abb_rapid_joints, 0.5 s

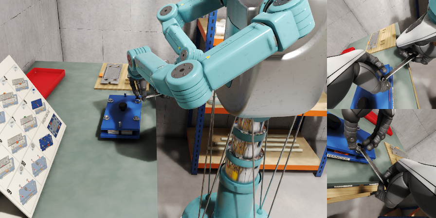R joints 67 17 -110 117 34 -112 148, 332 -96 47, 0 0 -100, 75 -66 0, 0, tips 17 40 106, 20 50 107, 6 45 63. L joints 63 23 -82 93 70 -49 6, 419 -35 89, -18 -9 -98, -45 89 0, 25, tips 15 -26 125, 24 -67 125, 6 -65 124. Torso joints 375. Base. Camera 399 1045 635, -5 -87 -49, -100 3 5
T_ROB_R: MoveAbsJ [67.0,16.8,-109.7,116.8,34.5,-111.6,147.5], vmax, fine, tool0;
T_ROB_R: g_MoveTo 0.0;
T_ROB_R: Set_thumb [16.8,40.0,106.2];
T_ROB_R: Set_index [19.6,49.8,107.4];
T_ROB_R: Set_middle [6.2,45.0,63.1];
T_ROB_L: MoveAbsJ [63.2,22.9,-82.1,92.7,69.6,-48.6,5.7], vmax, fine, tool0;
T_ROB_L: g_MoveTo 24.7;
T_ROB_L: Set_thumb [15.3,-26.3,124.7];
T_ROB_L: Set_index [24.2,-66.7,125.4];
T_ROB_L: Set_middle [6.3,-65.2,124.4];
Set_torso [374.8];
Set_base [0.0,0.0,0.0];

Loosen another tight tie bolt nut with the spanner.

T_ROB_R: MoveAbsJ [66.5,16.7,-109.6,116.1,34.2,-111.5,147.4], vmax, fine, tool0;
T_ROB_R: g_MoveTo 0.1;
T_ROB_R: Set_thumb [17.8,41.0,105.2];
T_ROB_R: Set_index [19.6,49.8,106.4];
T_ROB_R: Set_middle [6.2,44.6,64.4];
T_ROB_L: MoveAbsJ [62.8,22.7,-82.3,92.1,69.3,-48.2,5.4], vmax, fine, tool0;
T_ROB_L: g_MoveTo 26.9;
T_ROB_L: Set_thumb [14.9,-25.6,124.7];
T_ROB_L: Set_index [24.2,-66.8,125.4];
T_ROB_L: Set_middle [6.3,-69.1,125.7];
Set_base [0.2,0.1,0.0];
